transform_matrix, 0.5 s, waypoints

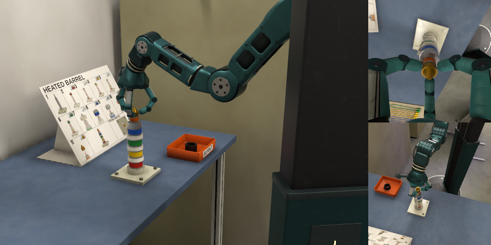R 393 423 207, 0 0 -100, -73 -69 0, 30, tips 0 -23 136, 20 12 136, -20 12 136. Base. Camera -1011 436 652, 94 -11 -32, -12 -99 0
matrix: 0.687 -0.726 -0.002 0.393 -0.726 -0.687 0.000 0.423 -0.002 0.001 -1.000 0.207; gripper: 0.030; thumb: 0.000 -0.023 0.136; index: 0.020 0.012 0.136; middle: -0.020 0.012 0.136
base: 0.000 0.000 0.000

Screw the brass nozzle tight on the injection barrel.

matrix: 0.377 -0.926 -0.002 0.393 -0.926 -0.377 0.002 0.424 -0.002 0.001 -1.000 0.206; gripper: 0.008; thumb: 0.000 -0.016 0.133; index: 0.012 0.007 0.133; middle: -0.012 0.007 0.133
